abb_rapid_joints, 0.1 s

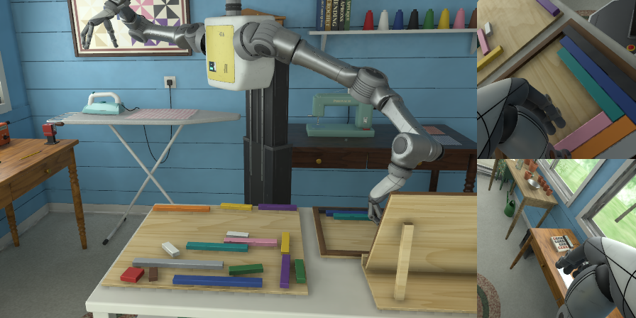R joints 51 85 -12 118 -97 94 -137, 495 -329 548, 0 0 -100, 100 0 0, 104, tips 9 -10 133, 25 112 135, 7 113 135, -11 113 131. L joints -48 50 34 58 -86 71 65, -12 761 54, -28 23 -93, -72 59 37, 29, tips 15 -28 134, 26 -73 136, 6 -73 135, -11 -44 71. Torso joints 867. Base. Camera 948 1423 604, -51 -80 -31, -84 54 -2
T_ROB_R: MoveAbsJ [51.1,85.2,-12.2,117.8,-96.9,94.1,-137.2], vmax, fine, tool0;
T_ROB_R: g_MoveTo 103.7;
T_ROB_R: Set_thumb [8.8,-10.0,133.1];
T_ROB_R: Set_index [24.9,112.2,134.9];
T_ROB_R: Set_middle [6.5,112.7,135.3];
T_ROB_R: Set_ring [-11.4,113.1,131.3];
T_ROB_L: MoveAbsJ [-47.8,49.9,33.9,57.5,-86.3,70.9,65.4], vmax, fine, tool0;
T_ROB_L: g_MoveTo 28.7;
T_ROB_L: Set_thumb [14.9,-28.2,133.8];
T_ROB_L: Set_index [25.6,-73.2,135.7];
T_ROB_L: Set_middle [6.4,-73.1,135.4];
T_ROB_L: Set_ring [-11.0,-43.6,70.7];
Set_torso [867.0];
Set_base [0.0,0.0,0.0];

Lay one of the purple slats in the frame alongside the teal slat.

T_ROB_R: MoveAbsJ [50.9,85.3,-12.2,117.9,-97.0,93.9,-137.1], vmax, fine, tool0;
T_ROB_L: MoveAbsJ [-49.3,48.6,34.1,63.4,-86.6,72.9,62.2], vmax, fine, tool0;
T_ROB_L: g_MoveTo 28.1;
T_ROB_L: Set_thumb [14.4,-28.2,133.8];
T_ROB_L: Set_index [25.6,-73.0,135.6];
T_ROB_L: Set_middle [7.2,-72.8,135.2];
T_ROB_L: Set_ring [-11.0,-43.6,70.8];
Set_torso [867.9];
Set_base [-0.1,0.2,0.0];
